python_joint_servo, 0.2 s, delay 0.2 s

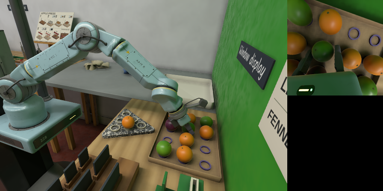R joints -18 54 -20 74 -129 -27 -49, 793 99 40, 56 11 -82, 44 -88 19, 58. Torso joints 474. Base. Camera 773 -408 426, -29 85 -45, 94 33 2
arm.servo_j([-0.308, 0.947, -0.346, 1.290, -2.251, -0.466, -0.849])
arm.gripper.move(0.058)
torso.move(0.474)
base.move(0.000, 0.000, 0.000)

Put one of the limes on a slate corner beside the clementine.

arm.servo_j([-0.309, 0.956, -0.342, 1.289, -2.247, -0.456, -0.855])
